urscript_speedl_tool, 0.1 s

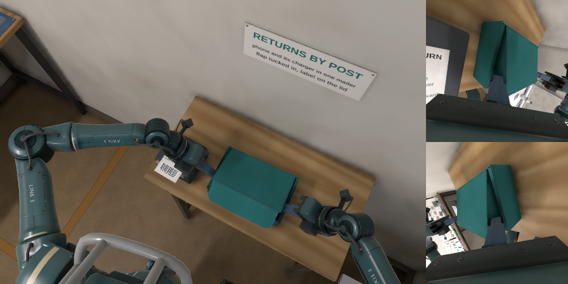R 163 956 214, -57 74 37, 62 68 -39, 0. L -45 955 320, 62 74 -26, 67 -68 -30, 0. Base. Camera 1055, -4 92 40, 100 4 0

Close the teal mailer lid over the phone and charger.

speedl(in_tool([0.131, -0.049, -0.169, -0.03, -0.06, 0.08]), a=5) # right
rq_move(255) # right
speedl(in_tool([-0.110, 0.059, -0.057, 0.25, 0.35, 0.39]), a=5) # left
rq_move(255) # left
set_base([0.000, 0.000, 0.00])
